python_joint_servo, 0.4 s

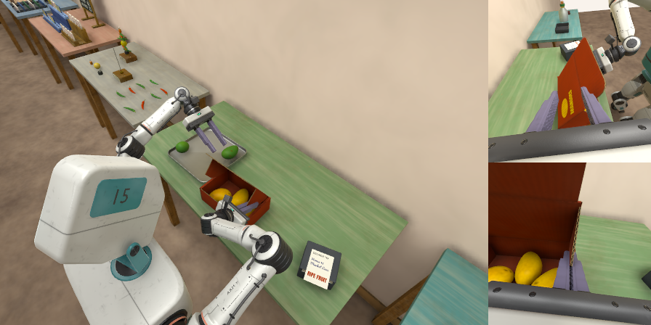R joints 112 3 -119 110 -141 80 123, 556 27 121, 89 4 -46, 2 -100 -3, 3. L joints 98 45 -70 45 -49 102 -68, 570 260 286, 4 -81 -59, -100 -7 4, 51. Torso joints 342. Base. Camera 78 -410 1046, 48 50 -72, 72 -69 0
right.servo_j([1.947, 0.047, -2.073, 1.922, -2.453, 1.402, 2.153])
right.gripper.move(0.003)
left.servo_j([1.711, 0.778, -1.221, 0.792, -0.850, 1.773, -1.187])
left.gripper.move(0.051)
torso.move(0.342)
base.move(0.000, 0.000, 0.000)

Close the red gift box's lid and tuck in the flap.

right.servo_j([1.946, 0.046, -2.071, 1.916, -2.449, 1.396, 2.147])
right.gripper.move(0.000)
left.servo_j([1.685, 0.795, -1.195, 1.106, -0.844, 1.574, -0.970])
